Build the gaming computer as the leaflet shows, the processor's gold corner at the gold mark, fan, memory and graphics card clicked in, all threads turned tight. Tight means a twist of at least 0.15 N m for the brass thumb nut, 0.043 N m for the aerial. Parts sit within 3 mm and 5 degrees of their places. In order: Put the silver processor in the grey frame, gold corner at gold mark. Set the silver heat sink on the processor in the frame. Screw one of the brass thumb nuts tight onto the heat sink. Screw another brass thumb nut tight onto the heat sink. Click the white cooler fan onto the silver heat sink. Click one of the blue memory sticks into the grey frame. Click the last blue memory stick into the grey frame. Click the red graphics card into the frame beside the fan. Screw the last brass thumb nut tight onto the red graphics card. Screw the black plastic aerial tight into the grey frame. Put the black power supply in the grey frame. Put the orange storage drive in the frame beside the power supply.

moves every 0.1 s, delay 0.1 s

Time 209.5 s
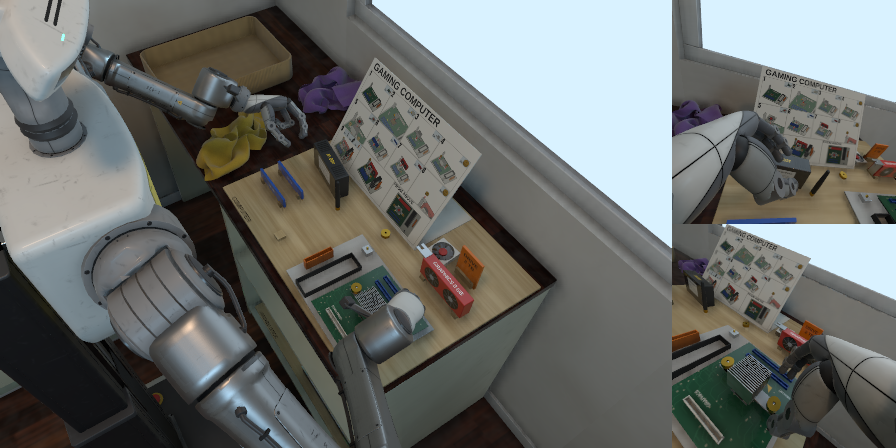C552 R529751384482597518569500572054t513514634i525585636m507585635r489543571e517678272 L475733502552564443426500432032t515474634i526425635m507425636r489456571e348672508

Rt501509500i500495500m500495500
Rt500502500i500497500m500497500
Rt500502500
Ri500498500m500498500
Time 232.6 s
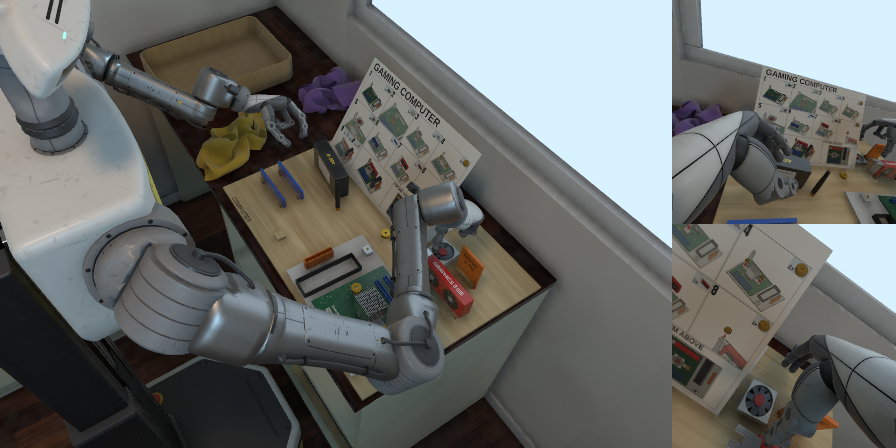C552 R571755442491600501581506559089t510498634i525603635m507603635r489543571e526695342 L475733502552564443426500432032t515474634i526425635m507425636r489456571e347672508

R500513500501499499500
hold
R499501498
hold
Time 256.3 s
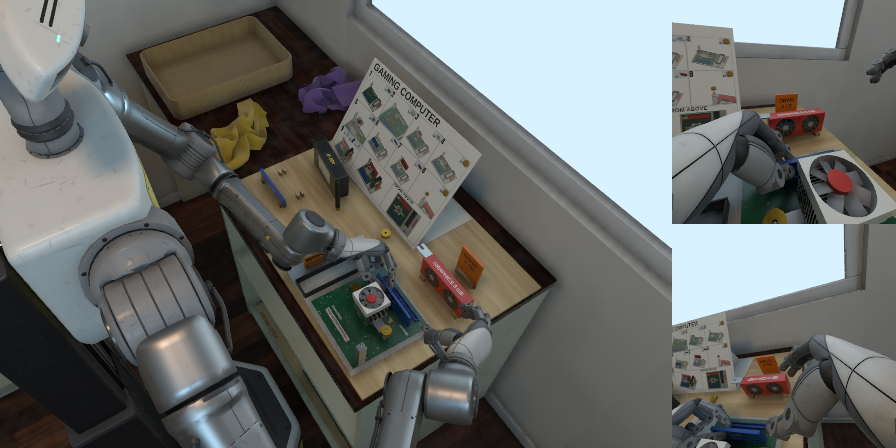C552 R555733374471564571592500538069t512508634i526594636m507594635r489543571e501678258 L529764412539580454415511448000t517457633i525441635m508441635r489453560e417716472

Lt506456472
Lt506456473
L499513501500500501500t506456473i494525487
L499510501499500500500t506456473
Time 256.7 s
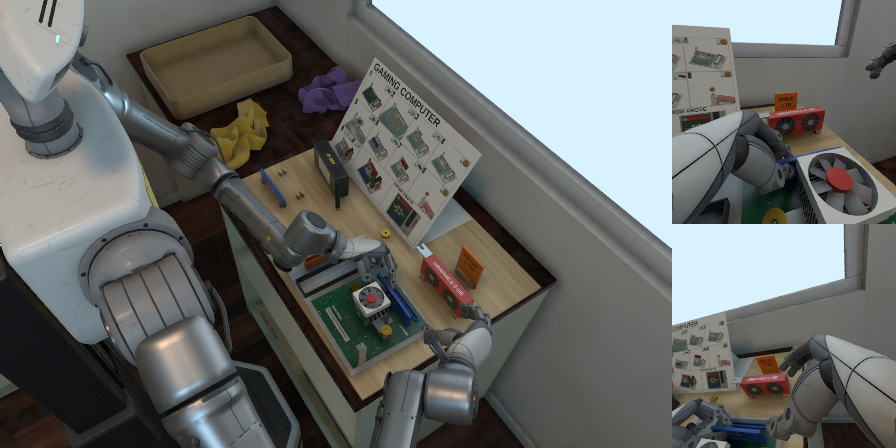C552 R555733374471564571592500538069t512508634i526594636m507594635r489543571e501678258 L529765412538581455415511448000t517457633i526440636m508441635r489453560e417716472

L499508501498500500500t506456473
L499506501498500500500t506456473
L498503501498500499500t506456473
L498501501497500499500t506456472
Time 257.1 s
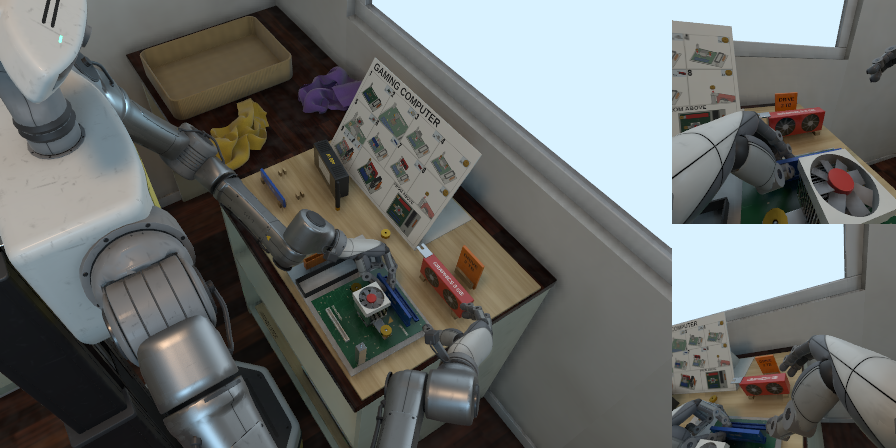C552 R556733374471564571592500538069t512508634i526594636m507594635r489543571e501678258 L529765413539579452415510448000t517457633i527440636m508441635r489453560e416716472

L499499500497500498500t506456472
L498497500497500498500t506456472
L498495500t506456472
L499495500499500499500t506456472
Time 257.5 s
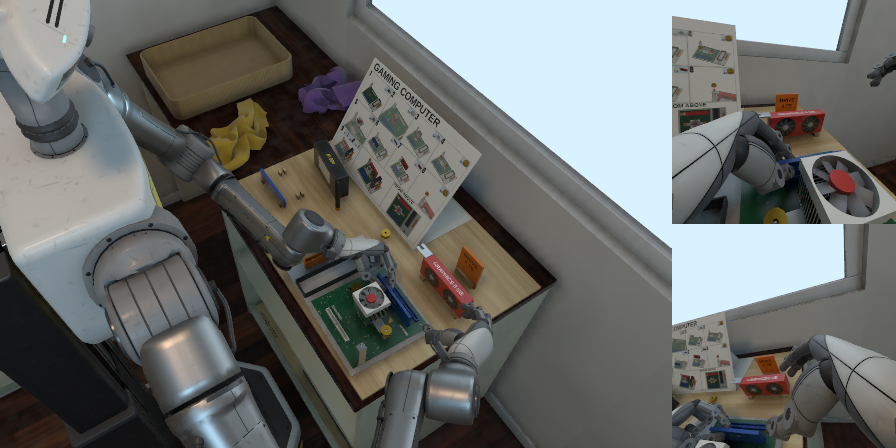C552 R556733374471564571592500538069t512508634i526594636m507594635r489543571e501678257 L529765413540576449415509448000t517457633i527441636m508441635r489453560e414717472

L499495500499500499500t507456472
Lt507456472
Lt507455472
L498499500500500500500t507455472
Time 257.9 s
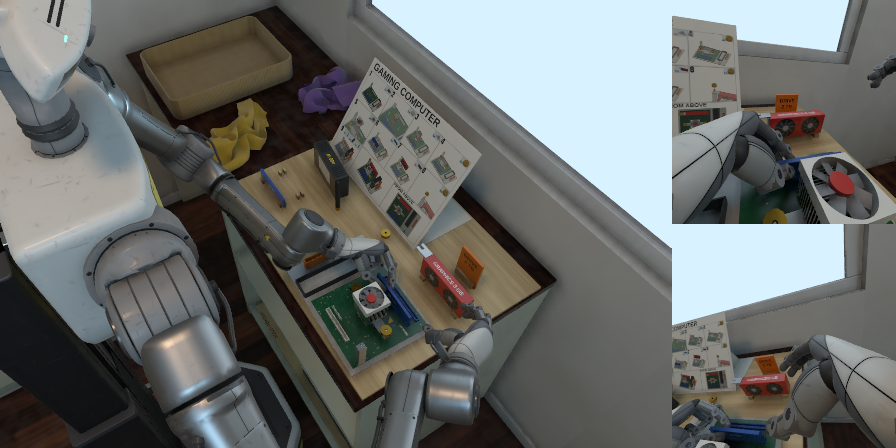C552 R556733374471564571592500538069t512508634i526594636m507594635r489543571e501678257 L529764413540576449415510447000t517457633i527441636m507442635r489453560e414717471

Lt507455472
Lt507455472
Lt507456472
Lt507456472
L499499500t507456472
Lt507456472
Lt507456472
L499499500500500500500t505463480i495520491m498519489
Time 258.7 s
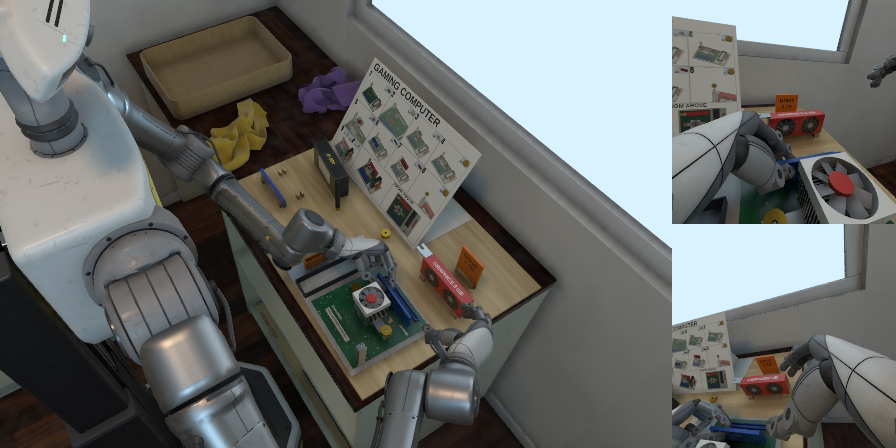C552 R556733374471564571592500538069t512508634i526594636m507594635r489543571e501678257 L529764413540577450416510447000t517457633i527441636m507441635r489453560e414717471

Lt502485494i498508497m499508496
Lt500501500i502500500m501500500
Li506500500m501500500
Lt500500499i502499500m500499500
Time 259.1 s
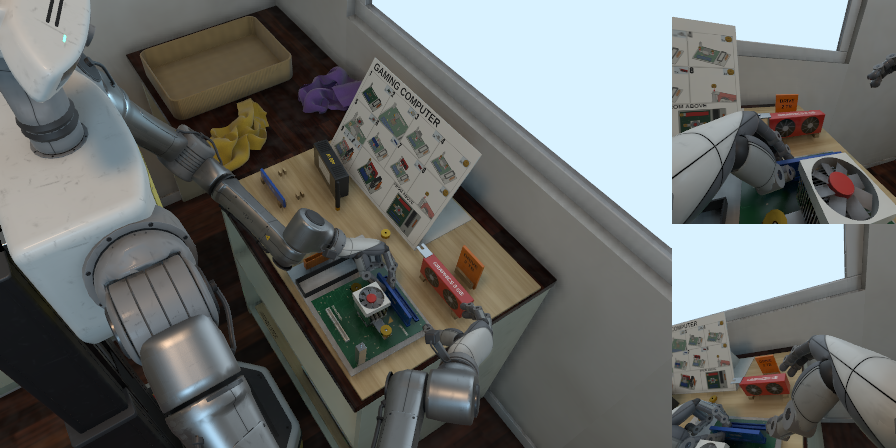C552 R556733375471564571592500538069t512508634i526594636m507594635r489543571e501678257 L529764413540577450415509447004t517460634i526439636m508440636r489453560e414717471

Lt500500499
Lt500501499i501498499m500498499
Lt499505500i500494499m500494499r500501503
Lt499506501r500501505
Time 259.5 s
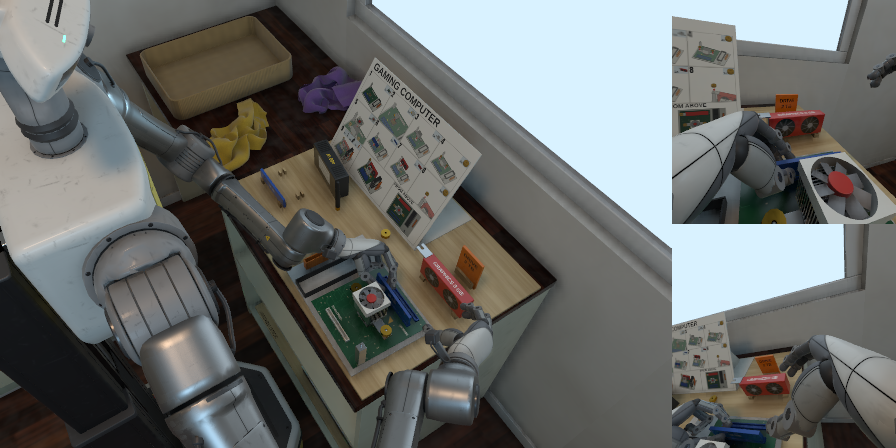C552 R556733374471564571592500538069t512508634i526594636m507594635r489543571e501678257 L529764412540577450415509447009t517462633i527436635m507437635r489454561e414717471

Lt499503501i499497500r500501506
Lt500501501m500499501r500501506
Lr500501505
Li500501500r500502504
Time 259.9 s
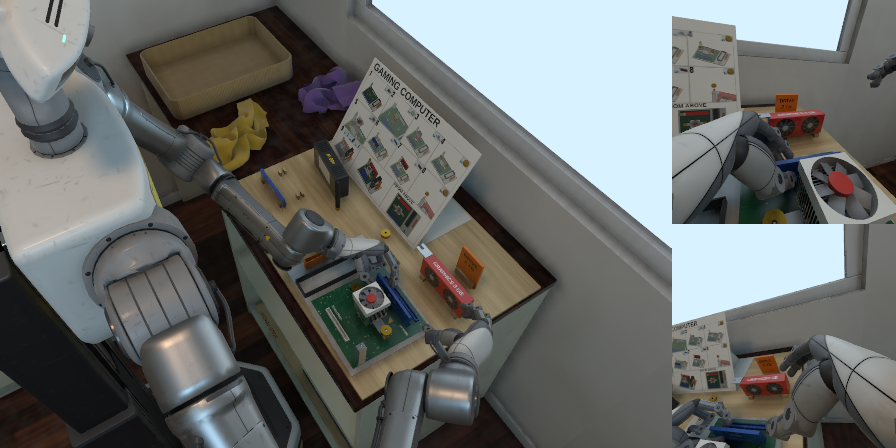C552 R556733374471564571592500538069t512508634i526594636m507594635r489543571e501678257 L529764412540577450415509447016t516465634i526433635m507433635r489455568e414717471

Lr500501503
hold
L498498501t500502500i500498500m499498499
L493489507499500499500t499504500i500496500m499496499
L487479514m500497500
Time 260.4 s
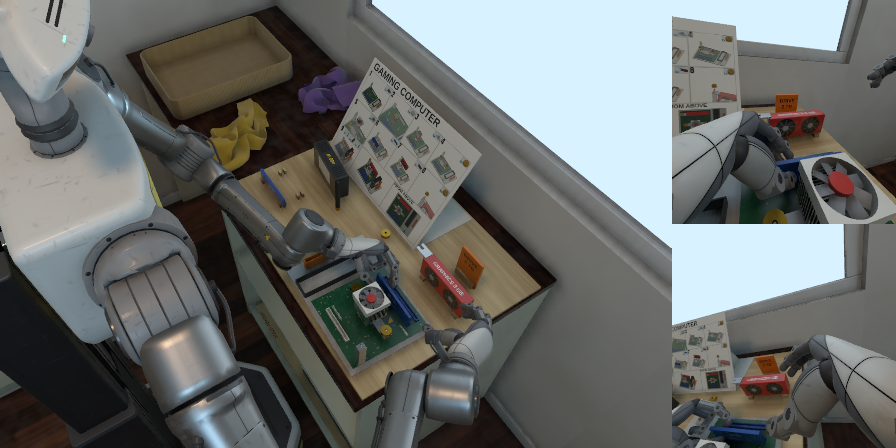C552 R556733374471564571592500538069t512508634i526594636m507594635r489543571e501678257 L529763413540576449416509447019t516467634i526432635m507431635r489456571e413717473

L478473525501500500500e486484533
L470473534504500502500e482477541
L464476541505500504500e476474544
L460482544505500504500e471472542
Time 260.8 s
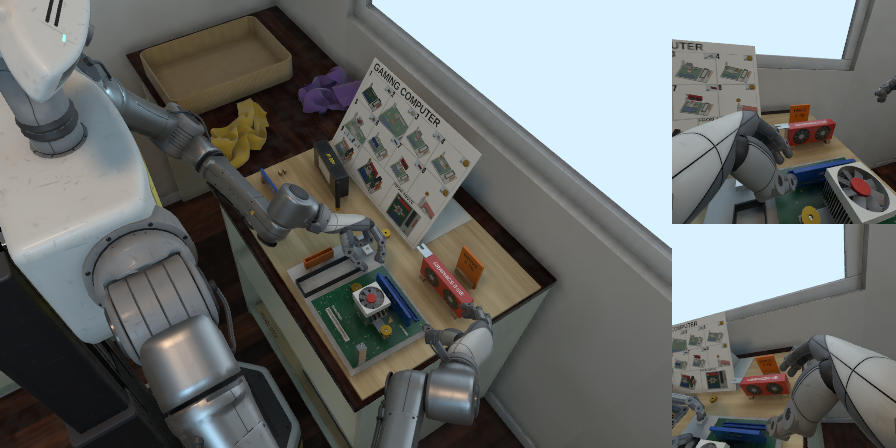C552 R556733375471564571592500538069t512508634i526594636m507594635r489543571e501678257 L517752427539579453416510447023t515469634i526430635m507430635r489456571e404709488

L458487545506500505500e468470539
L457490546507499505500e466468535
L457495546507499505500e465467531
L457499547507500505500e463467527
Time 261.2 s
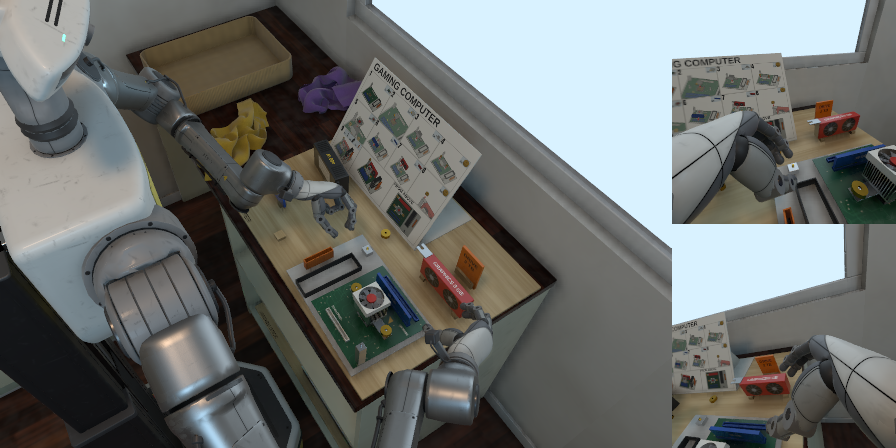C552 R556733374471564571592500538069t512508634i526594636m507594635r489543571e501678257 L500748447534586461416509447023t515469634i526430635m507430635r489456571e390696503

L457503547507500505500e462467523
L458507547507499505500e463468518
L458511546507499506500
L459513545507500505500
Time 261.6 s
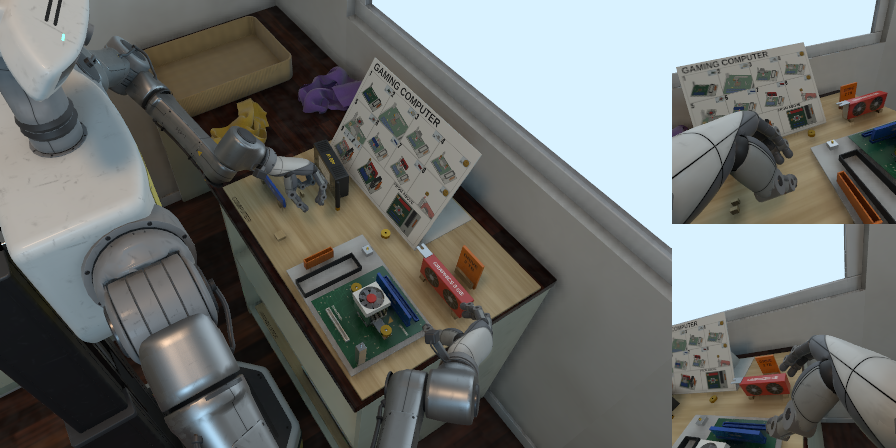C552 R556733375471564571592500538069t512508634i526594636m507594635r489543571e501678257 L482751467528592471416509447023t515469634i526430635m507430635r489456571e373683511

L459516545507500505500e468475507
L459518544507499505500e472477504
L463518541506499505500e475481502
L466517536506499504500e479485500
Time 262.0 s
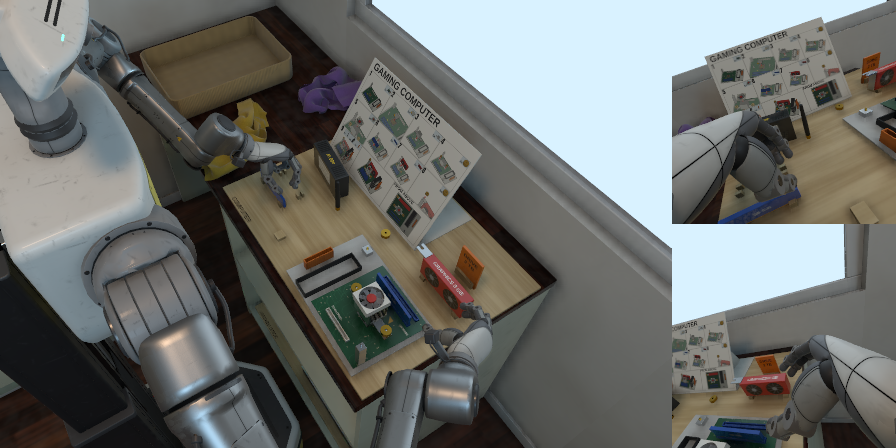C552 R556733375471564571592500538069t512508634i526594636m507594635r489543571e501678257 L465758486521596480415508447023t515469634i526430635m507430635r489456571e360673513

L474513527504500503500e485490499
L482508518503500502500e490494499
L491504510
hold
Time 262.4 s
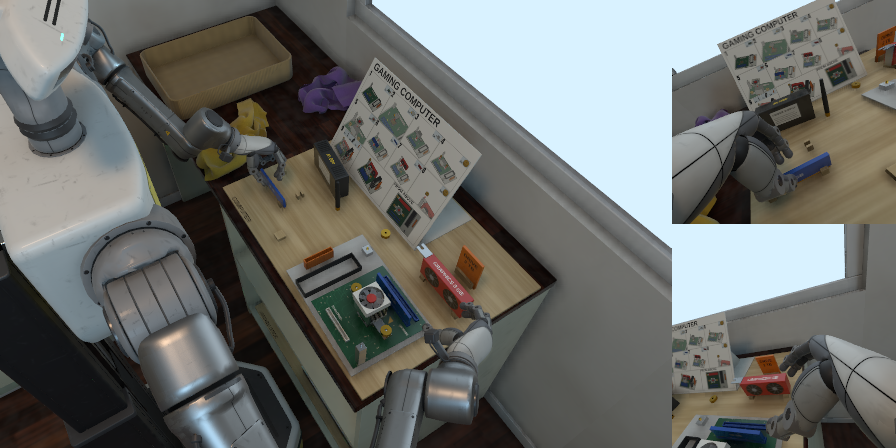C552 R556733375471564571592500538069t512508634i526594636m507594635r489543571e501678257 L457763495518597484415508448023t515469634i526430635m507430635r489456571e355670512

L499499500
hold
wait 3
L500500499
L500500498
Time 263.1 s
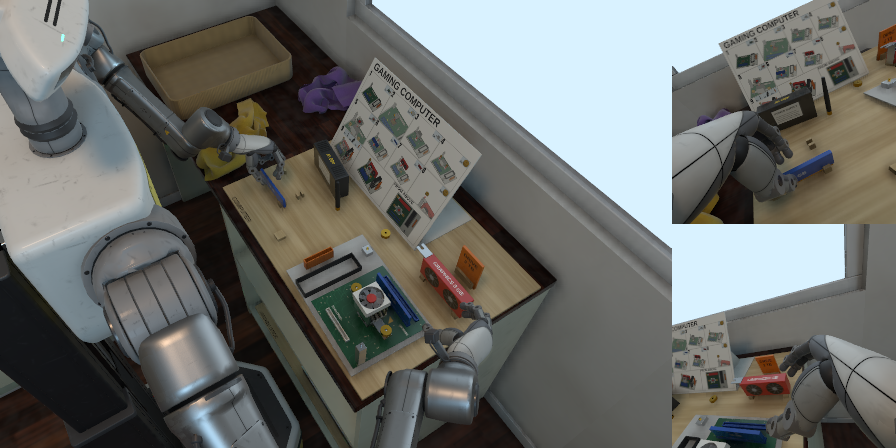C552 R556733375471564571592500538069t512508634i526594636m507594635r489543571e501678257 L457763495518597484415507447023t515469634i526430635m507430635r489456571e355670512

hold
hold
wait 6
L500505498501500501500
L501510497
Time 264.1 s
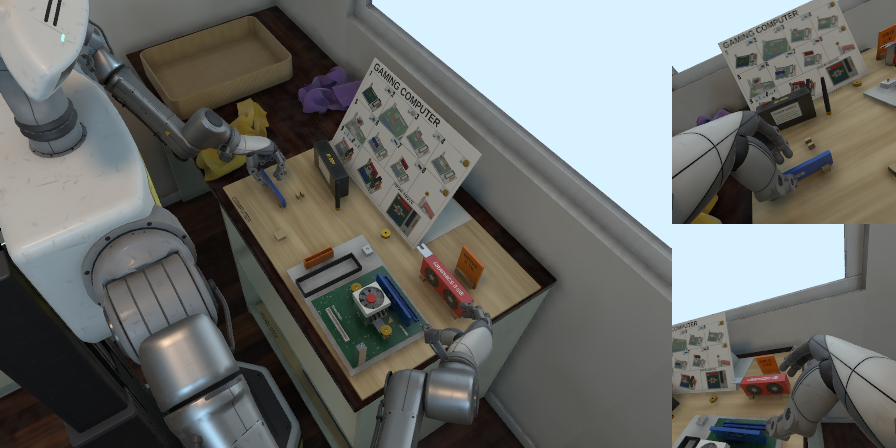C552 R556733375471564571592500538069t512508634i526594636m507594635r489543571e501678257 L457763494518597485415507447023t515469634i526430635m507430635r489456571e356671512

L502511496501499501500
L501509497
L500505498
hold
